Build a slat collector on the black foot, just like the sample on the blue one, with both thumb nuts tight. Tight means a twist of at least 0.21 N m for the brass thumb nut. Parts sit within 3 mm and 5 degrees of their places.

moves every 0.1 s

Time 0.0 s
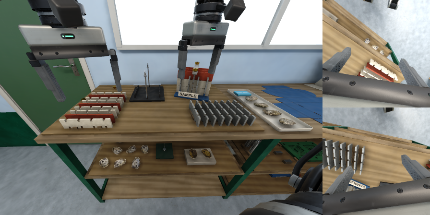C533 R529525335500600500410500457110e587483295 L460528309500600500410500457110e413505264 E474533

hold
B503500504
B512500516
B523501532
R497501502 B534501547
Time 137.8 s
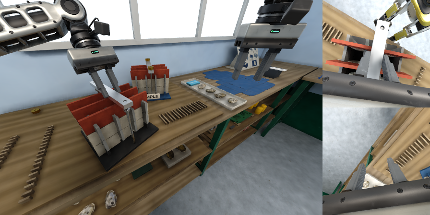C536 R564529329500600501401500515050e600497270 L464539323537587466433500426028e397510291 E510536

L501499502500502500500
L500499501500501500500
L499500501501500500500
L499502500
L500504499
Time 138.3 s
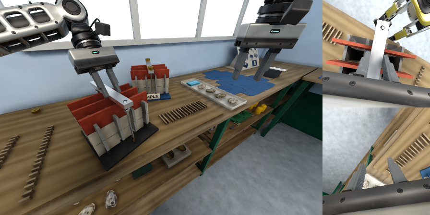C536 R564529329500600501401500515050e600497270 L464539323537587466433500426028e397510291 E510536

L500504499
L500504500
L500504500
L500504500
hold
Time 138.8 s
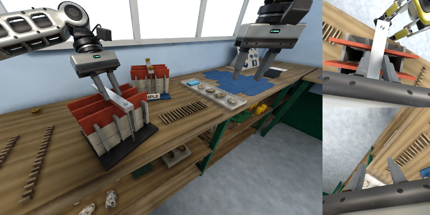C536 R564529329500600501401500515050e600497270 L464542323537587466433500426028e396511291 E510536

hold
L500500500
hold
L500500500500500500515
hold
L500499500
L500498500
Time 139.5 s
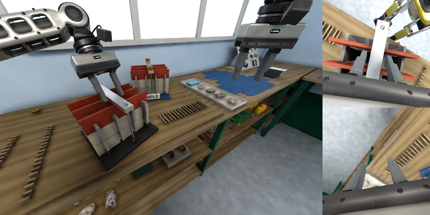C536 R564529329500600501401500515050e600497270 L464542323537587467433500426043e396511291 E510536

L499495500
L497486501
L492478504
L480477509e501491497
L467481513502500502500
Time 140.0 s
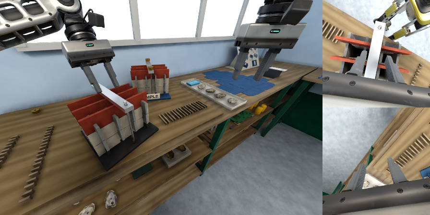C536 R564529329500600501401500515050e600497270 L460534325537587467433500426043e397509290 E510536

L456492515505500506500
L449502517508500509500
L446510517510500511500
L447514517510500512500e488504487
L447517516510500512500e488505488
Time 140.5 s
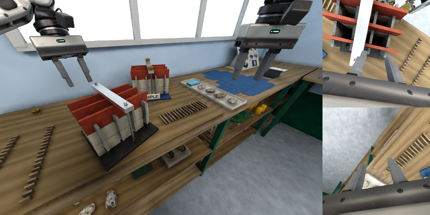C536 R564529329500600501401500515050e600497270 L433535334522595480433500426043e392510285 E510536

L448519516510500512500e487508487
L448522516510501512500e487510487
L448522516511502511500
L448522515511503511500
L449522515511504511500
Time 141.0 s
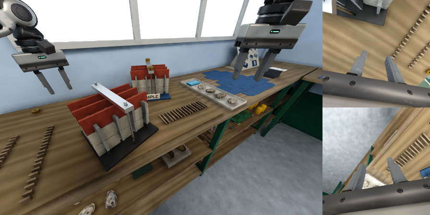C536 R564529329500600501401500515050e600497270 L405546342502600498431500427043e385516278 E510536

L449522516511505512500
L449522516511506512500
L449522516512507511500
L449522516512507510500
L450521516512506510500
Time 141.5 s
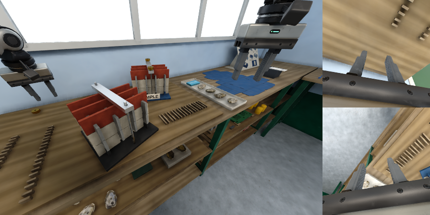C536 R564529329500600501401500515050e600497270 L378558350484597519424500435043e379524271 E510536

L450521516512506510500
L450520516512506509500
L450520516512506508500
L451521515509507506500
L454522514505507504500e504498507
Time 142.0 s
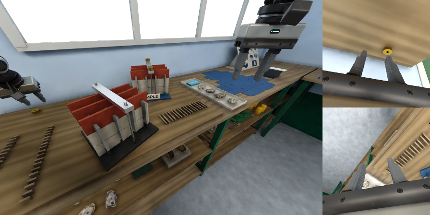C536 R564529329500600501401500515050e600497270 L351569358474588539417500444043e377529266 E510536

L461519512502505502500
L470513509502503501500
L483509505
hold
hold
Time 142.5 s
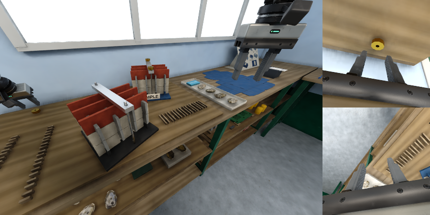C536 R564529329500600501401500515050e600497270 L338576362475587543414500449043e380528272 E510536

hold
L500510500
L500519501
L500521501
L501518501
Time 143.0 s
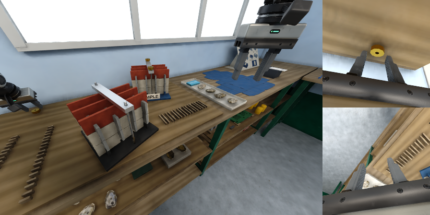C536 R564529329500600501401500515050e600497270 L338582362474587543414500448043e380529273 E510536

L501511500
L500504500
hold
hold
L500500500500500500460
L500500500500500500460
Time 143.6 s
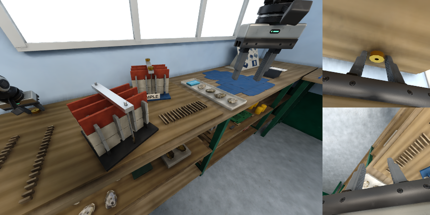C536 R564529329500600501401500515050e600497270 L338585363474587543414500449043e380530273 E510536

L500500500500500500460
L500500500500500500490
L501497500500500500490
L504485498500500500490
L508471496
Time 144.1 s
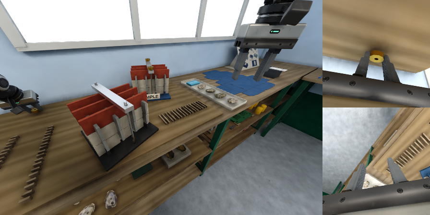C536 R564529329500600500401500515050e600497270 L338582362474587543414500449029e379529272 E510536

L519463493
L530463490
L537466488
L540470487
L542473486
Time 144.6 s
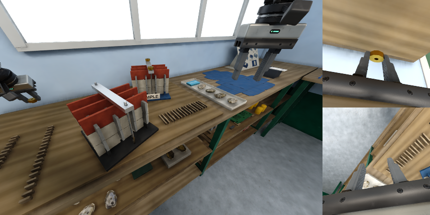C536 R564529329500600500401500515050e600497270 L354563357474586543414500449029e376529262 E510536

L544475486
L545476486
L546478486
L546479486
L546480486
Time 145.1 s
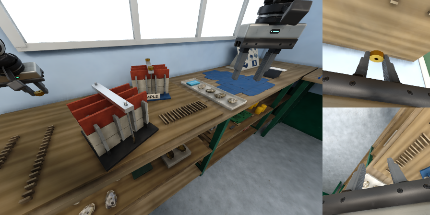C536 R564529329500600500401500515050e600497270 L378550349474586543414500448029e375529260 E510536

L547480486499501499500
L548481486499502499500e505487509
L549482486499504500500
L549482485500506500500
L549483486499507499500
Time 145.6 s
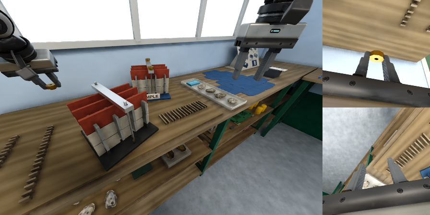C536 R564529329500600501401500515050e600497270 L404540341476586545412500453029e377523265 E510536

L549483486499508499500
L549483486499509500500
L549483485500509500500e512477514
L549484485500508499500
L549485484500508499500
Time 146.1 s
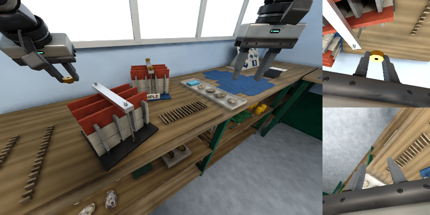C536 R564529329500600501401500515050e600497270 L430530333483586547406500467029e383512273 E510536

L549487483499509500500
L548488481499509500500
L548490480500508500500e521474513
L548492479500508499500e524474511
L549496479500508499500e526476512
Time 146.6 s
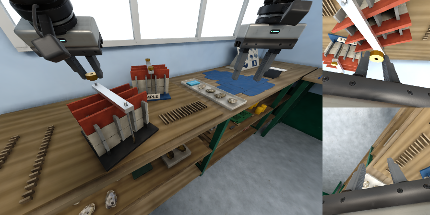C536 R564529329500600501401500515050e600497270 L456524323491587549402500482029e395499281 E510536

L548501480499508499500e528479513
L542509482499508500500
L533517486500507500500
L520522492500505499500
L508523497
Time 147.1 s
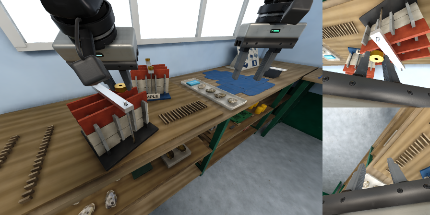C536 R564529329500600501401500515050e600497270 L476530315497587550400500494029e406492288 E510536

L502516499
hold
hold
hold
L499501499
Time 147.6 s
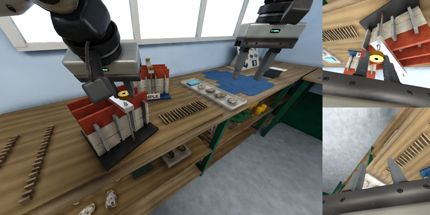C536 R564528329500600501401500515050e600497270 L477534314498587549400500495029e406493289 E510536

L499504498
L499505498
L500505500
L500506500500501500500
L500506500
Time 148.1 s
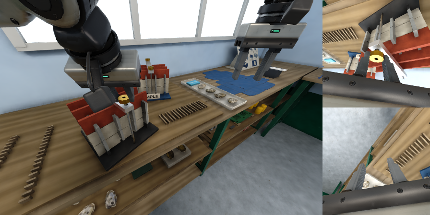C536 R564529329500600501401500515050e600497270 L476537314498587550400500495029e406494289 E510536

hold
hold
L500500500500500500515
L500499500500500500513
L500498500
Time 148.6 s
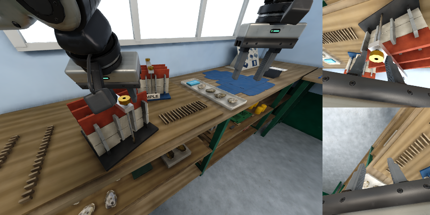C536 R564529329500600501401500515050e600497270 L476537314498587550400500495042e406495289 E510536

L500495500
L498487500
L495478501
L485477504498499500500
L474481508496499500500e481506487
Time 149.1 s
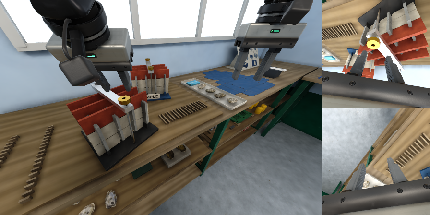C536 R564529329500600501401500515050e600497270 L472529315498588548400500495042e403494287 E510536

L462491511495500500500e472515484
L455500513494499500500
L452508514494498500500
L452512514494497500500
L452514513494497500500
